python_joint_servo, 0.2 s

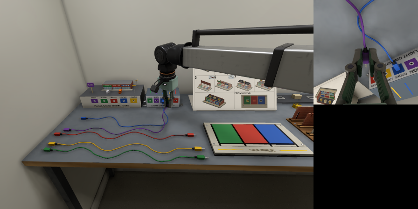R joints 47 87 200 219 -5 -86 76, 644 -653 86, -4 -7 -100, 85 -53 0, 11. Torso joints 666. Base. Camera 660 -56 421, 6 -87 -49, -100 -5 -3
arm.servo_j([0.812, 1.522, 0.200, 0.219, -0.081, -1.501, 1.321])
arm.gripper.move(0.011)
torso.move(0.666)
base.move(0.000, 0.000, 0.000)

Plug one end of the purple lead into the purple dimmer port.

arm.servo_j([0.810, 1.523, 0.215, 0.234, -0.075, -1.486, 1.114])
arm.gripper.move(0.000)
